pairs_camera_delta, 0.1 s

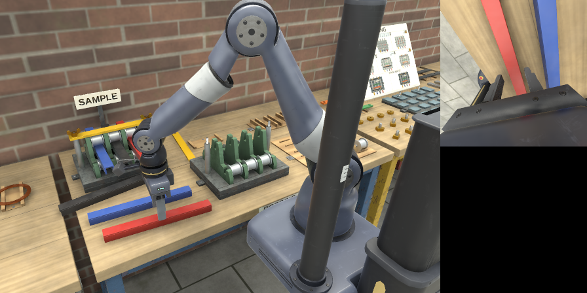R -165 169 893, 0 87 50, -41 -45 79, 47. Base. Camera 633, 0 -87 -50

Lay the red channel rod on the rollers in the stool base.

position x=-1 y=+14 z=+9 | base forward=+0 left=+0 turn_left=+0.0
